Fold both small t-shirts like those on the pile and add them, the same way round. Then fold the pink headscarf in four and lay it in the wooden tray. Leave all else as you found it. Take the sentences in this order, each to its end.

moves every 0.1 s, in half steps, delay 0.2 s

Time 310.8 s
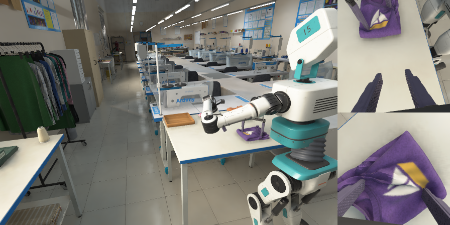C522 R657685573499600499418500558128e729599587 L593661551547588509519500402051e552610471

R512504510502466501500
R512506510500466500500
R512504510500466500500
R514504512502466501500
R512506510502466501500
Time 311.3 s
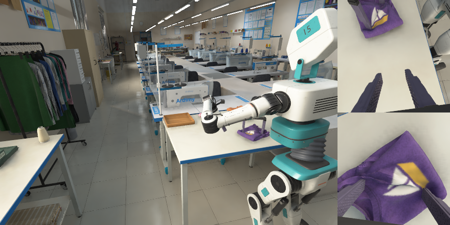C522 R661685577500600499403500526128e732598587 L593661551547588509519500402051e552610471

R513506509500466500500
R513506509500466500500
R513506509500466500500
R513506509500466500500
R513506509500466500500
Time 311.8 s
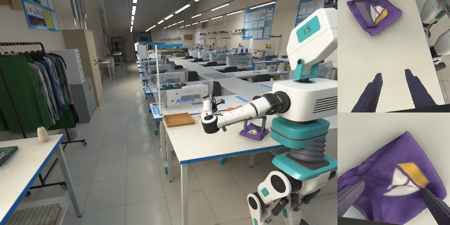C522 R664685580500600500400500494128e735596588 L593661551547588509519500402051e552610471

R514506507500466500500
R514506507500466500500
R513506506500464500500
R513506506500464500500
R513506506499466502500
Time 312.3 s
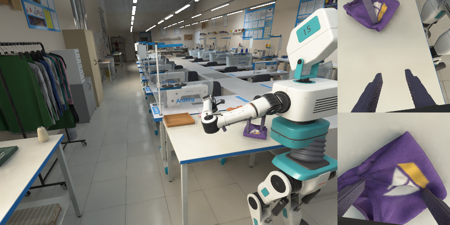C522 R667685582501600500406501466128e738595588 L593661551547588509519500402051e552610471

R514506507499466502500
R514506504500466500500
R514506504500466500500
R514506504500466500500
R514506504500466500500
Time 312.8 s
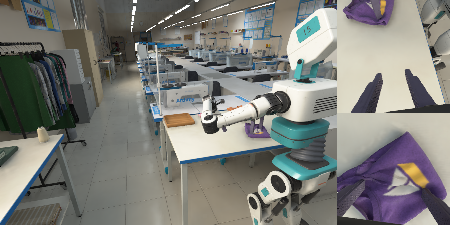C522 R671685583501600500424501435128e741594588 L593661551547588509519500402051e552610471

R515504503500466500500
R515506503500468500500
R509506501497478501500
hold
hold
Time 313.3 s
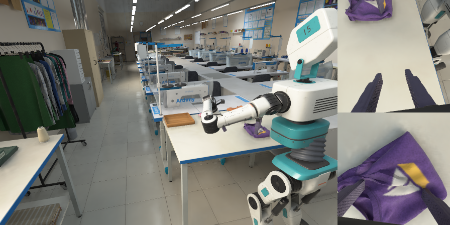C522 R674686585500600501447501415128e744593588 L593660551547588509519500402051e552610471

R501506498500500500500
hold
hold
hold
R501478498500500500496 L503502502
R501450498500500500491 L508502503500500500503
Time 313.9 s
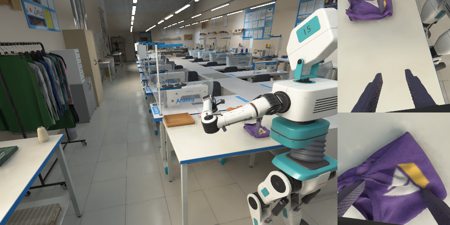C522 R674685585500600500448501414128e745593588 L593661551546588509519500402051e552610471

R498442499499500502490 L511500502
R498448499497502501500 L511498502
R501462498498510499500 L509500504
R500474500500520500496 L511500502
R503482499500530500500 L511500502
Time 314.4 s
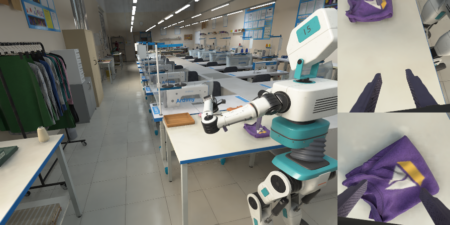C522 R674676585500600500448500414118e747587588 L595661552546588509519500402054e552611472

R508484498500534500495 L511500502
R511484498500534500500 L512500503
R512486496500534500495 L513500502
R513488494498536499500 L513500502
R513488494498536499496 L513500502
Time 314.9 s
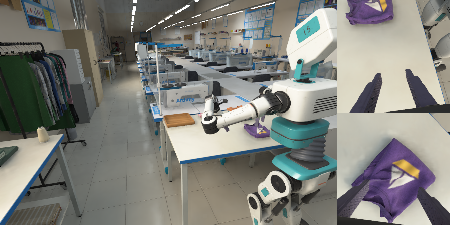C522 R676669584500600500427500432109e749585588 L598661552546588509519500402054e552612473

R516488494500534500500e514486497 L514500500
R518488495500534500495 L514500500
R517490492500534500500 L514500500
R517492492500534500495 L516500501
R517494492500534500500 L516500501
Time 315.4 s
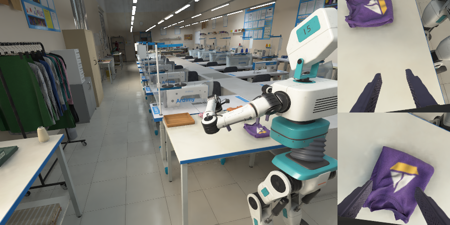C522 R680665583500600500408500460095e753582587 L602661553546588509519500402054e553613474

R517494492500534500496 L518500502
R515494491500534500500 L519500500
R514494490500534500495 L519500500
R512496489498534499500 L521500502
R512498489498534499496 L522500503
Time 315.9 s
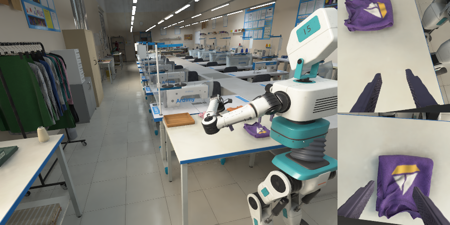C522 R685663580500600500400500492086e758581586 L607661553546588509519500402054e553614476

R509500489500534500500 L523500501
R505500489499536502496 L526500500
R502500487496534502500e511494498 L528502502500496500500
R500500486495534504500 L531502501499494502500
R498500484494534506500 L535502501499494502500
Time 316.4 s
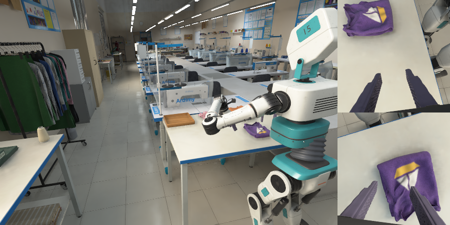C522 R687662577500600500403500526073e761581586 L613661553546588509519500402054e554616479

R498500482493532507494 L540502500501494503500
R498502482494532506500 L546504499501494503500
R495502482494534506497 L550504500499494502500
R495502482493534507500 L553506499499494502500
R495504482494534506497 L558506500499492502500
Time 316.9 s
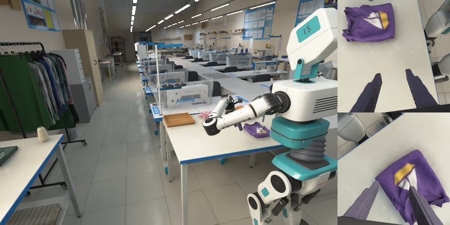C522 R687663573494600495417498555067e764582585 L624661553544589512525501403054e557620483

R492504480494534506500 L560506499499492502500
R489504481494532506497 L562506497499494502500
R489504481494532506500 L564506497501494503500
R488506478493534507497 L568506499501494503500
R490508479493534507500 L570506499499494502500
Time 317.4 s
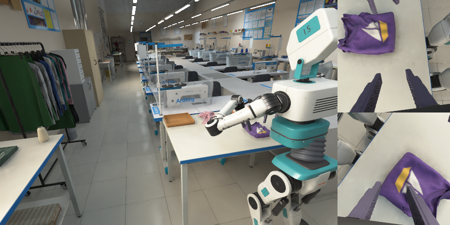C522 R685663568487599493437498578058e767585584 L638663553542590513531500405054e563627493

R489508481494530506500e503504499 L566506498499494502500
R493504488498520503500 L539504499
R496500495 L512500500
L500500500500500500500
hold
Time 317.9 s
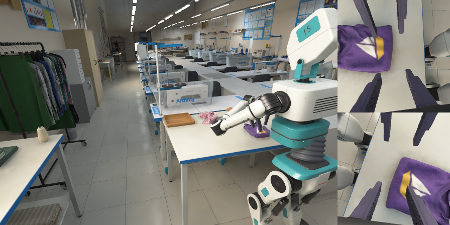C522 R682665563480598492464500593055e768586583 L656665553538591515536500407054e573633505

L500500500 B500500499
B504500489
B512500472
B518499457
R502502504 B520499453
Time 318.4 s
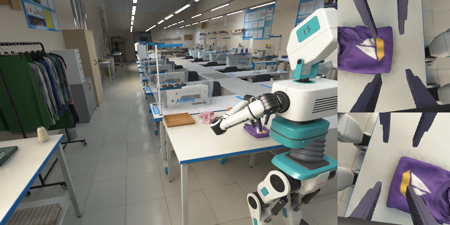C522 R684665563479598493466499594055e769586583 L658664554539591515534500406054e573633507

R503500499 B516499461
B509500478
hold
R498500499
hold
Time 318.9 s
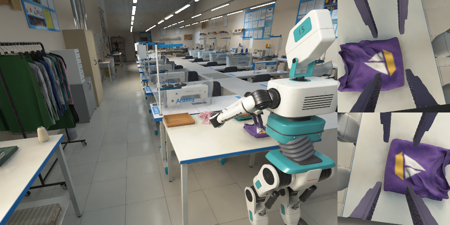C522 R693665571478598496479500598055e781586578 L666665566540591509522500402054e576633531

hold
L500500500
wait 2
R498522499 L501522498
R498544496 L503544499
R498552496 L503552499
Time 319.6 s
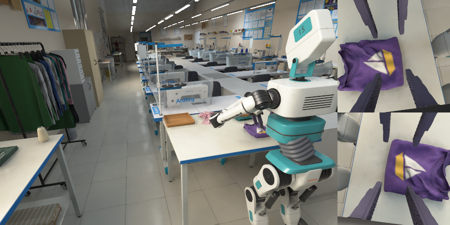C522 R693665571479598496479499598055e781587578 L666665565540591509522500402054e576633530

R497550498 L504552498500502500500
R498550496 L502552497
R497548498 L501548498
R497530498 L501530498
hold
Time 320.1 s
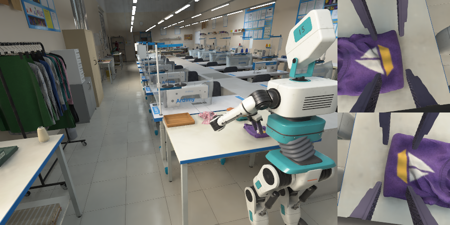C522 R692677570479598496478500598055e779594579 L666677565540591509521500402054e575637525

L500500500
hold
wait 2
R500504500 L500504500
R500512500 L500512500
R500516500 L500516500
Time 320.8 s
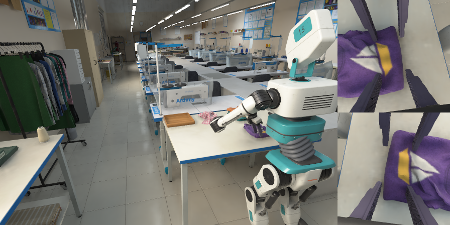C522 R691682570479598496479499598055e778596579 L667682565540591509521500402054e576638523

R501512498 L500512500
R501508498 L500508500
R500506500 L500506500
R500508500 L500508500
R502508501
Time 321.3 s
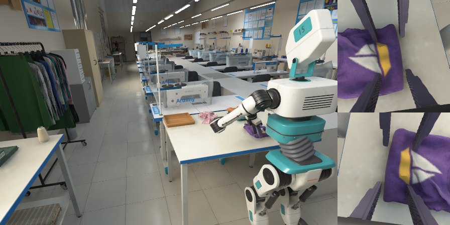C522 R692685570478598496478499598055e778598579 L667685565540591509521500402054e576639522

R502508501
hold
R501506498498502499493 L500506500497500501494
hold
hold
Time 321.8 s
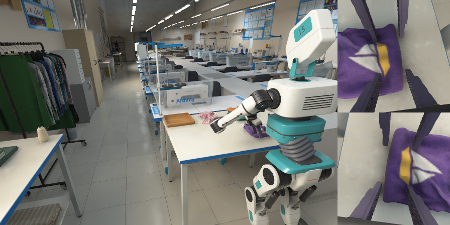C522 R691686570478598497478499598055e778599579 L667685565540591509521501402054e576639522

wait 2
L499504497
R501508498
hold
L499506497
hold
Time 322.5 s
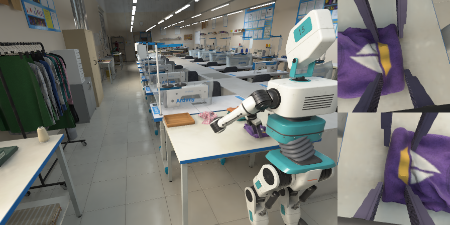C522 R691686570478598497479498598048e778599579 L667685565540591509521501402048e576639522

R502506497
hold
hold
R502508497
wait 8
L501508496
L501506496
hold
R502506497496500499500 L499506497
hold
R501508498
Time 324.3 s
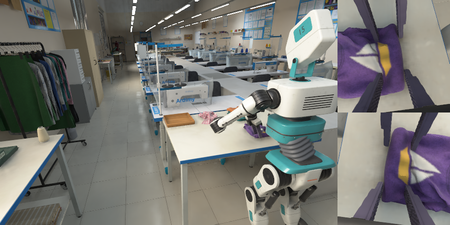C522 R691686570478598497479498598048e778599579 L667685565540591509521501402048e576639522

hold
L499508497
hold
hold
L499506497
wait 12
R502506497
hold
R502508497
hold
hold
R501508498497500498490 L499508497497500501490
R502508501497500498490 L500508500497500501490
R501508503498500499490 L498506503497500501490
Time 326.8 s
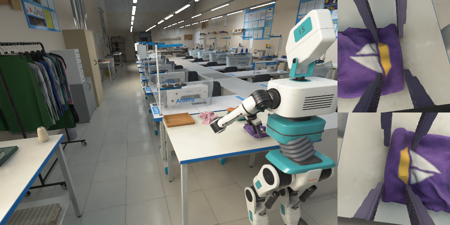C522 R691686570478597497479499598048e778599579 L667685565540591509521501402048e576639522

R501508506 L498506506
R501508506497500501490 L499508504497500501490
R499508504496500499490 L497506505
R501508503497500498490 L498506503497500501490
R501508503 L498508506499500502490
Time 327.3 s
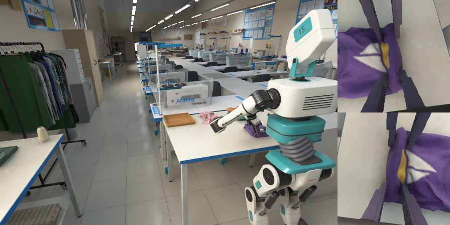C522 R691686571478597497479498598032e778599579 L666685566540591509521501402029e576639523

R502508504498500499490 L498508506499500502490
R501508506 L498506506500500500490
R500508507498500499493 L497506505500500500496
R500508507 L496506507
R500506507498502499494 L496506509499500502495
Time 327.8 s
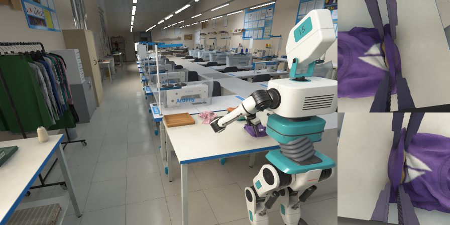C522 R691686573478598496479499598015e777598579 L666685567540591509521500402011e576639523

R501506510498502499494 L496506509499500502495
R501508510500500500495 L496506509
R499506509500500500495 L496506509
R500506507498500499495
hold
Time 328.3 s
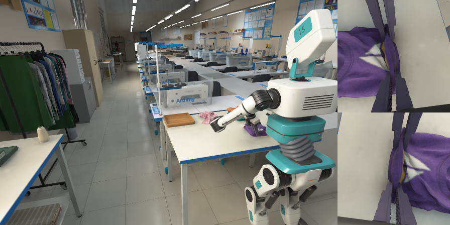C522 R690686574478598496479500598009e777598579 L666685569540591509521500402008e576638524

hold
hold
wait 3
R501480510507502500500 L496482509505498503500
R501454517513502502500 L495458516511498505500
R498442521515500503500 L495444518514500504500
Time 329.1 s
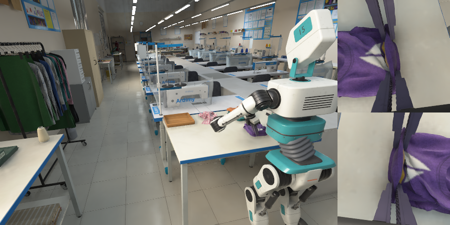C522 R690686575478598495479500598009e777598580 L666685570540591509521500402008e576638524

R497440522515500503500 L494442520515500503500
R497442527515500503500 L493444524515500503500
R496442528515500503500 L493444529514500504500
R496444531515500503500 L494444532514500504500
R494446534515500503500e503466499 L492446533515500503500e499488516
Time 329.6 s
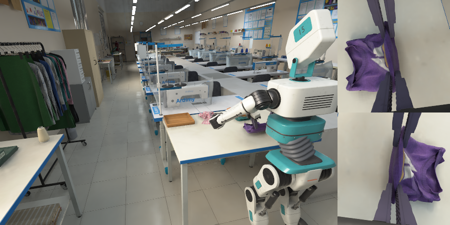C522 R690673580476597507479488597009e779591579 L664673574537591519521512403008e575634529

R493446536515500503500 L493446536517500504500e503480524
R492448538515500503500 L494448539516500505500
R495450540512500503500 L494450539512500503500
R495450540512500503500 L495450540511500502500
R497450541511500502500 L497450541511500502500
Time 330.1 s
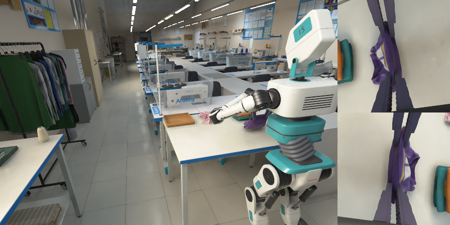C522 R688656590473594522480472594009e780583579 L662656585534588533521527406008e576628536

R499450545511502502500 L497450544511500502500
R500452548511500502500 L500452548511500502500
R502454547511500502500 L500454548511500502500
R501458549511500502500 L500458548511500502500
R500462550511500502500 L499462549511500502500
